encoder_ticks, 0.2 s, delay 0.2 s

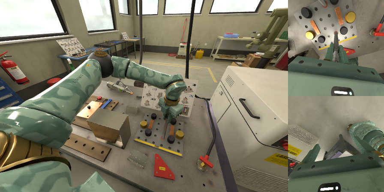R joints 49 120 -53 129 -101 84 -74, 267 -480 252, -1 0 -100, -91 42 1, 110. L joints 111 29 -112 97 -106 87 19, 499 128 201, 0 0 -100, -35 -94 0, 17. Torso joints 308. Base. Head 33 37. Camera 150 48 608, 67 44 -60, 55 -84 0
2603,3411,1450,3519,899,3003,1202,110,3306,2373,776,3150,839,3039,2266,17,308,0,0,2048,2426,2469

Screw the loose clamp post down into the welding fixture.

2603,3411,1450,3519,899,3003,1201,110,3325,2365,750,3149,866,3013,1824,10,308,0,0,2048,2426,2469
